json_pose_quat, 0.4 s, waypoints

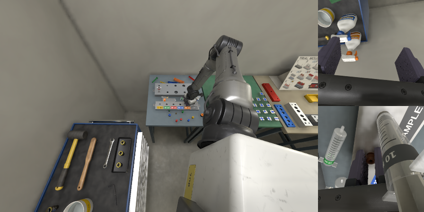R 104 -605 36, 0 0 -100, -69 72 0, 15. L 338 487 578, 0 0 -100, 0 100 0, 94. Base. Head -71 60. Camera 182 -63 824, 16 -48 -86, -95 -32 0
{"right": {"position": [0.104, -0.605, 0.036], "rotation": [0.002, 0.372, -0.928, -0.002], "gripper": 0.015}, "left": {"position": [0.338, 0.487, 0.578], "rotation": [0.000, 0.000, -1.000, 0.000], "gripper": 0.094}, "base": [0.000, 0.000, 0.000], "head": [-1.241, 1.040]}

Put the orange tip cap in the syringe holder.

{"right": {"position": [0.104, -0.605, 0.033], "gripper": 0.030}, "head": [-1.239, 1.040]}
